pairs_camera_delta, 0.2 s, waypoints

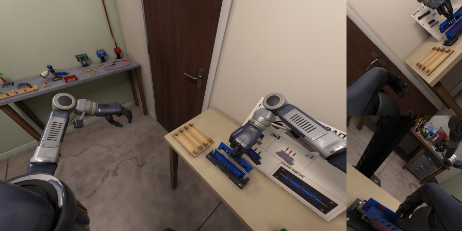R 265 159 547, -12 73 68, -79 35 -51, 0, tips 15 41 125, 23 53 126, 6 53 126, -10 43 55, -22 42 51. L -233 33 631, 31 60 74, -85 52 -7, 30, tips 15 -24 124, 24 -69 125, 6 -70 125, -10 -40 66, -21 -39 60. Base. Camera 614, 0 -74 -67

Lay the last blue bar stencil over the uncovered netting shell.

R: position x=-3 y=+5 z=+7 thumb thumb_x=+1 thumb_y=+9 thumb_z=-3 index index_x=-1 index_y=-6 index_z=-2 middle middle_x=+0 middle_y=-5 middle_z=-2 ring ring_x=+0 ring_y=+0 ring_z=+0 little little_x=+1 little_y=-1 little_z=+0 | L: position x=-1 y=+0 z=+0 thumb thumb_x=+0 thumb_y=+0 thumb_z=+0 index index_x=+0 index_y=+0 index_z=+0 middle middle_x=+0 middle_y=+0 middle_z=+0 ring ring_x=+0 ring_y=-1 ring_z=-1 little little_x=+1 little_y=+0 little_z=+0 | base forward=+0 left=+0 turn_left=+0.0
